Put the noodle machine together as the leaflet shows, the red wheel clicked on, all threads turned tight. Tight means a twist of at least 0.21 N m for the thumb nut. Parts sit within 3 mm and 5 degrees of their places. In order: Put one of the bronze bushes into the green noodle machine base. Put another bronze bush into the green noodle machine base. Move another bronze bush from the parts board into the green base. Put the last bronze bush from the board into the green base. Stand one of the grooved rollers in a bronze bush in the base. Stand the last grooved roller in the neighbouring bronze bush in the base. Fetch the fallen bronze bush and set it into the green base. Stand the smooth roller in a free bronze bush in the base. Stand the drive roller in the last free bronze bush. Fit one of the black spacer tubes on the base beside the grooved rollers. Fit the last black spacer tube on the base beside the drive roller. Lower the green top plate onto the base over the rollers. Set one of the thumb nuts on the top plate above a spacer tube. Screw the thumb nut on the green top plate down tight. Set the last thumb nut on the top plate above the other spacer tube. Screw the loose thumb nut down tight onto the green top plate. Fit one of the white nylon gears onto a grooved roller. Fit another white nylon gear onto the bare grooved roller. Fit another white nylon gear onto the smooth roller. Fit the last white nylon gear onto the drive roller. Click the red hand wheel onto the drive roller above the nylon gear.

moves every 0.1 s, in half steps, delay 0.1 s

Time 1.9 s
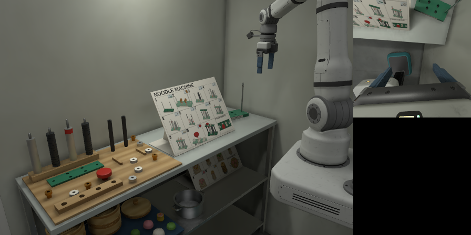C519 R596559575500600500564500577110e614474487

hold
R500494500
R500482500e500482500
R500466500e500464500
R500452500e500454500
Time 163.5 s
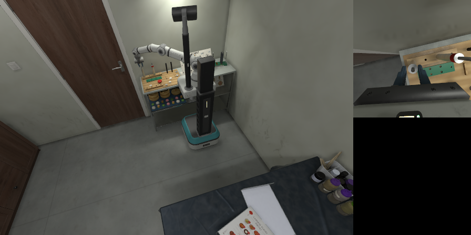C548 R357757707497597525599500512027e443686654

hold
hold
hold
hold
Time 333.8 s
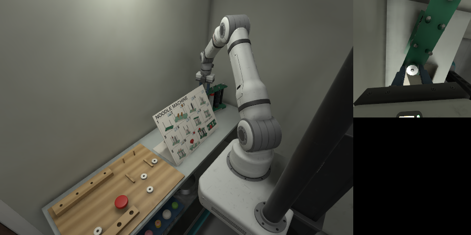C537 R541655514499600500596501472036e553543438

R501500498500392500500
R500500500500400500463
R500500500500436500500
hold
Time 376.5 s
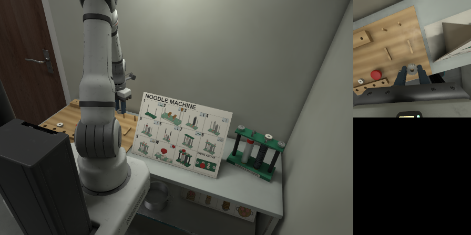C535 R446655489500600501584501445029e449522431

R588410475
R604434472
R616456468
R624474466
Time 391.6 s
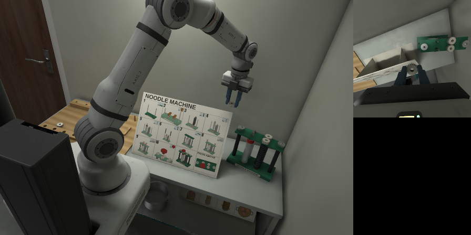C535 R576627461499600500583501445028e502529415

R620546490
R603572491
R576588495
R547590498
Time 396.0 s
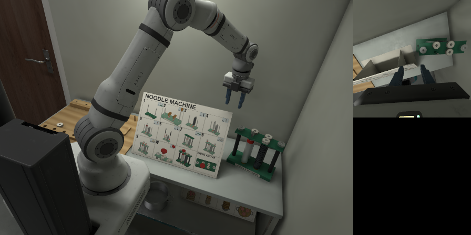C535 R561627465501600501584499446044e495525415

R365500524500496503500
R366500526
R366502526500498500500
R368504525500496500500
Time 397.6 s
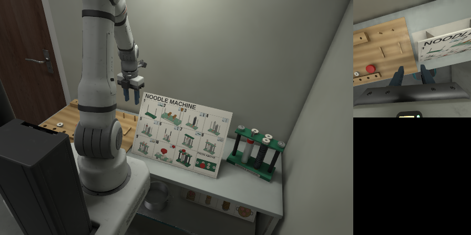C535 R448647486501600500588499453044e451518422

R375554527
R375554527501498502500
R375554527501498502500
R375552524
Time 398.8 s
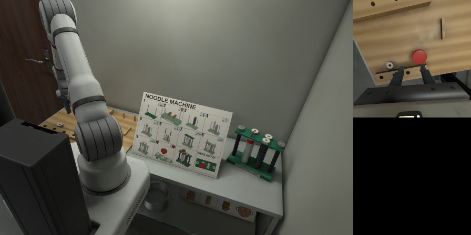C535 R373679500501600500591499458044e407550449

R401562521
R426560516
R452552511
R477534506
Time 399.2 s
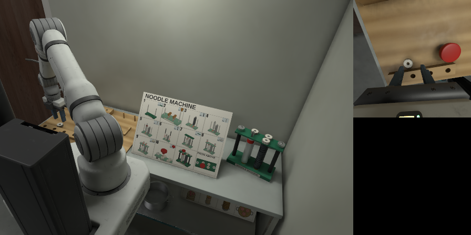C535 R357691503501600500591499458044e397564452

hold
R498502501
hold
R500500500500498500500
R501508502
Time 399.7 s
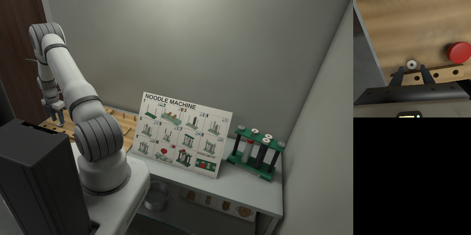C535 R356693503501600501591500458044e396566453

R502518506
R501526507
R499526506
R500520500
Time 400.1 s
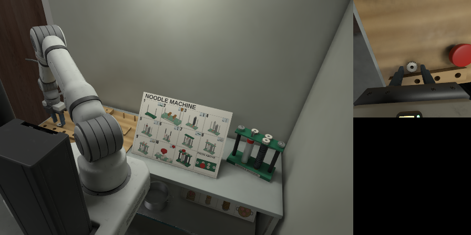C535 R356697504501600500591500459044e395569454

R502512499
R500506500
hold
hold
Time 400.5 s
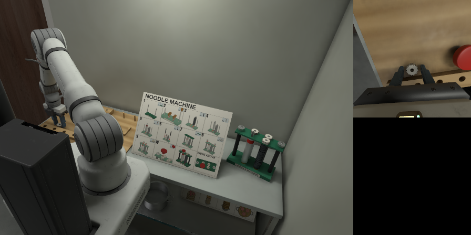C535 R356699504501600501591500459044e395571455

R500498500500500500460
R500498500500500500460
R500500500500500500460
R500500500500500500460
R500500500500500500466
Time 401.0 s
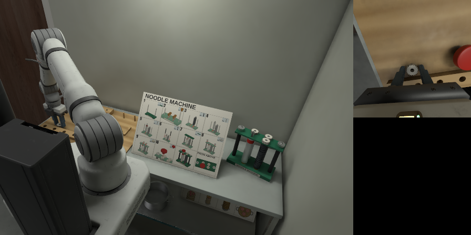C535 R356699504501600501591500459029e395571455

hold
R499498498
R499488498
R500480500
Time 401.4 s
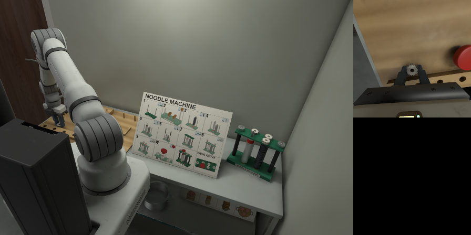C535 R356698504501600501591500459029e395570455

R500476500
R502478499
hold
hold
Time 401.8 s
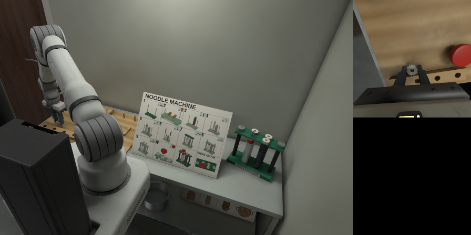C535 R356694504501600501591500459029e396567454

R500500500
hold
R500494500
R504476499
R515458496
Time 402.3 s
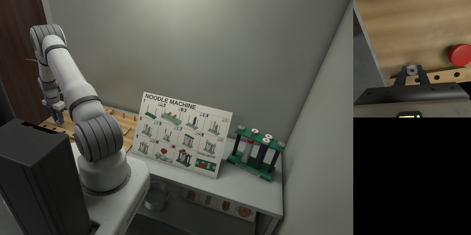C535 R357691504501600501591500459029e396566453

R539448491500502500500
R568446486
R597448480
R614450475498502501500
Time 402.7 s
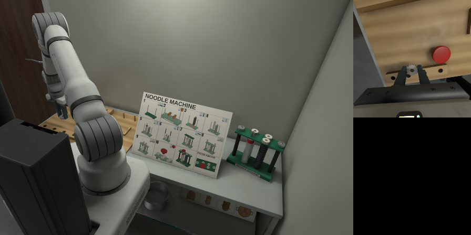C535 R370682501500600501591500458029e405553450

R622452473
R622452473499504498500
R621454474
R619454473499502498500
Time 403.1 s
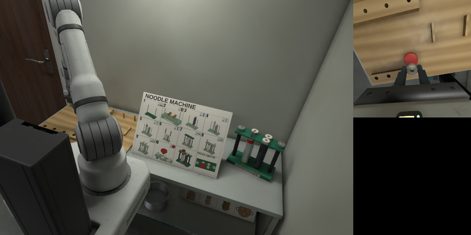C535 R398670495500600500590500456029e421538445

R621452474499502498500
R622452473
R622452473499502498500
R621452474500504500500
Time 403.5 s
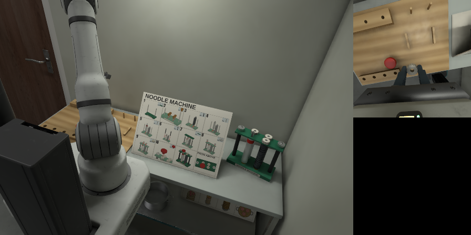C535 R421661490500600500589500455029e436527437

R621452474
R621454474499502498500
R621454474499502498500
R622454476
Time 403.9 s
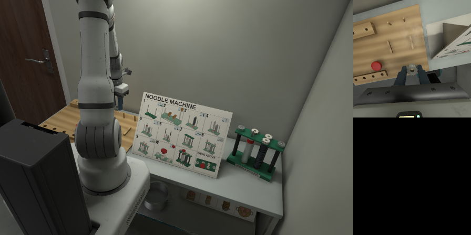C535 R446652485499600500588501453029e450520426

R624456474500504497500
R626460475
R626466475499502498500
R626468475499502498500
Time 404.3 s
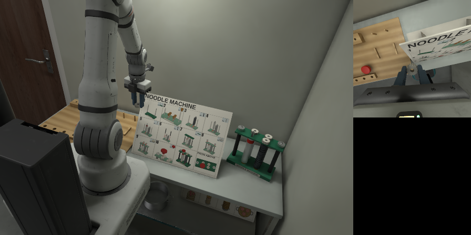C535 R472643479499600501587501452029e459516416

R626470475499504498500
R628470473
R629472475499502498500
R629472475499502498500
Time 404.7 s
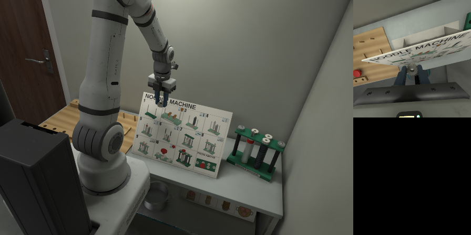C535 R499637473499600500587501450029e467515412

R629472475
R629474475500504497500
R632474475
R632474475
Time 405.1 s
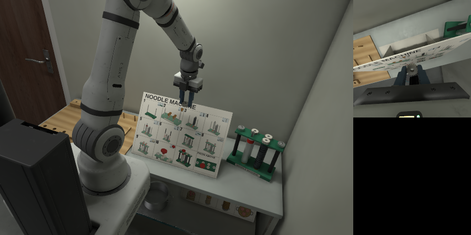C535 R525632468500600501586500448029e476517410

R631476474500502500500
R631480474500504500500
R632484475
R632490475499502498500
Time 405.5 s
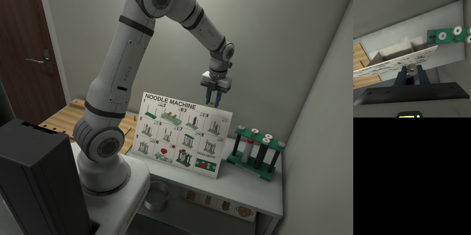C535 R556627461499600501585501447029e489521411

R631498474499502498500
R629510472499504498500
R624532474
R612556479
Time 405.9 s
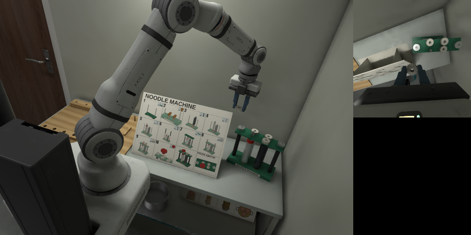C535 R582631455499600500584501445029e506531414

R585574485502502499500
R558580489
R531570493
R512552498
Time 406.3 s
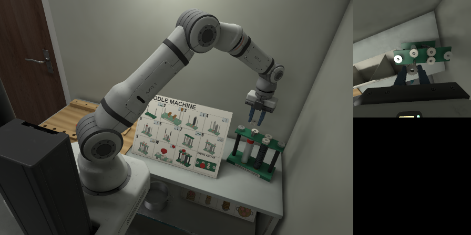C535 R593646453500600501583501444029e519543416

R501528502
hold
hold
hold
hold
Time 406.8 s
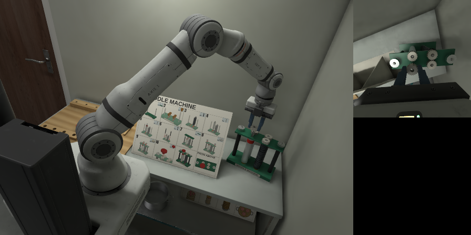C535 R593649453500600501583500444029e520544416

R499502496
R499504493
R500504490
R499504493
R499506496
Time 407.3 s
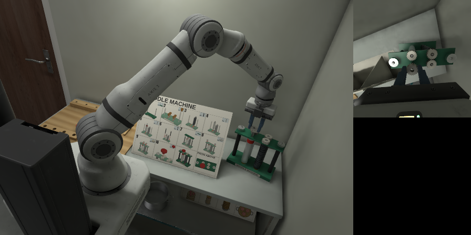C535 R593649452500600501583501444029e520544416

R500510500
R500512500
R500510500
R500510500
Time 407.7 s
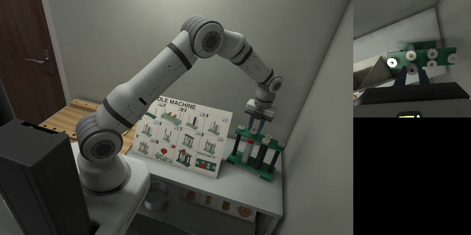C535 R593652452500600501583500444029e520545416

R500510500
R500512500
R500510500
R500510500
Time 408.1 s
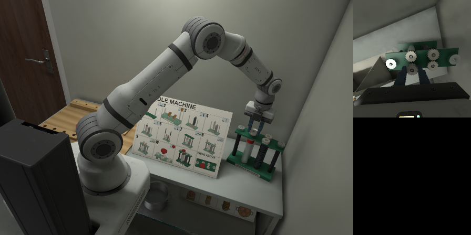C535 R593654452500600501583500444029e521546416

R500510500
R500510500
R500510500
R499510498
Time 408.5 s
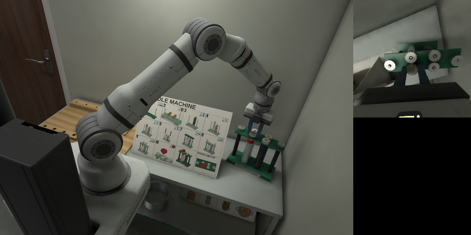C535 R593656452500600501583500444029e522547417

R499510498
R500506500
hold
hold
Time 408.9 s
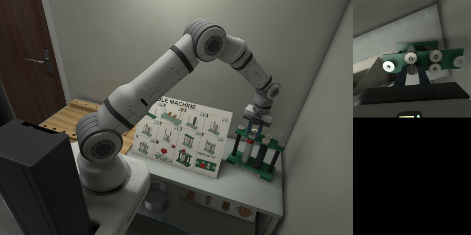C535 R593657452500600501583500444029e522547417

R500500500500500500511
hold
hold
hold
hold
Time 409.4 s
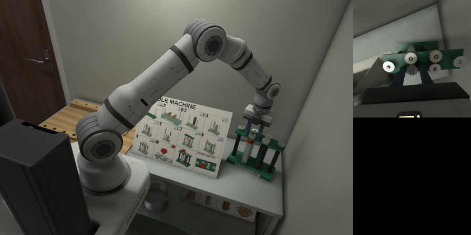C535 R593658452500600501583500444040e522547417

R500484500
R500458500
R496424501
R488398502
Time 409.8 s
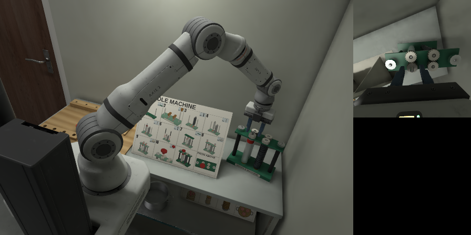C535 R592647452500600501583500444040e520544416

R471392506
R449402510
R421430517
R395462523498500501528
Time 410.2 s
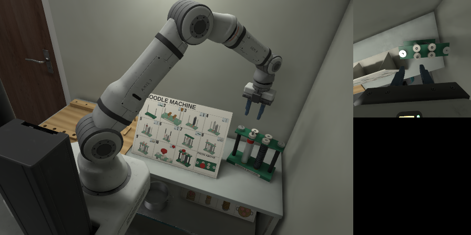C535 R580629455501600501583500444040e507532413

R376484526
R371496528
R368502527
R368506527
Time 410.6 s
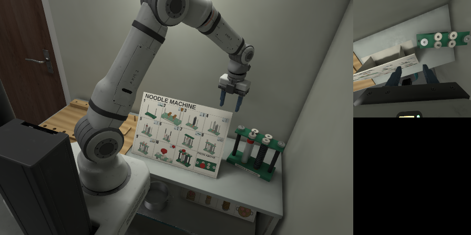C535 R556628460500600500583500444066e491522411

R371510528
R371512528
R371518528
R371522528
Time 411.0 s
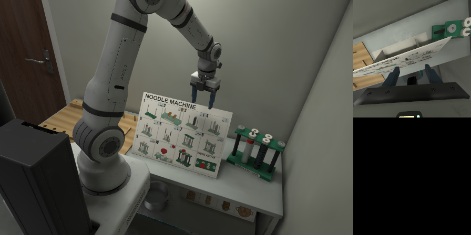C535 R528630466501600500583500444068e477517410

R372526529
R372526529
R372526529
R372528529
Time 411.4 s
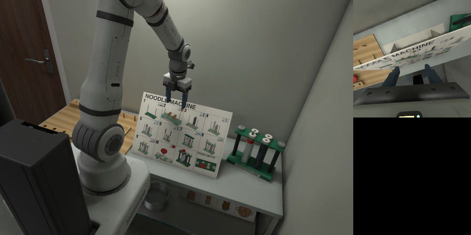C535 R498636472500600500583500444068e467515410

R372528529
R372528529
R372530529
R375536530
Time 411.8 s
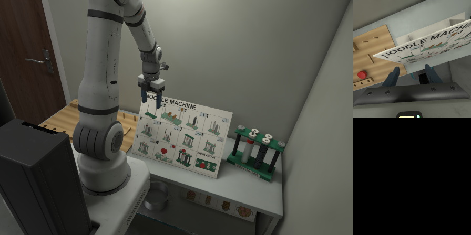C535 R474642477501600500583499444068e459515414

R377546530
R380554530
R382560529
R382562529
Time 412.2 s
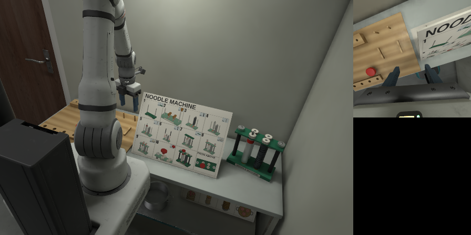C535 R449652483501600500583499444068e450520426

R383562528
R382562529
R382564529
R382564529
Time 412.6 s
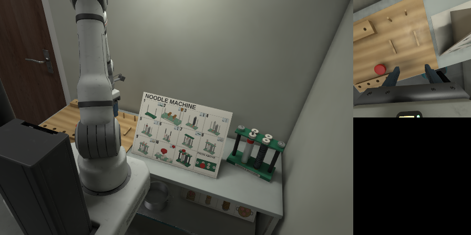C535 R421667489501600500583499444068e437528439

R382562529
R382562529
R388560527
R399556525
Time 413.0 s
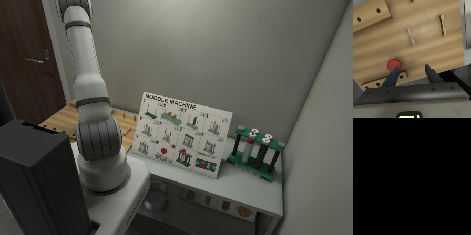C535 R400678493501600500583499444068e421541448

R421548520
R447540514
R471526508
R488512504
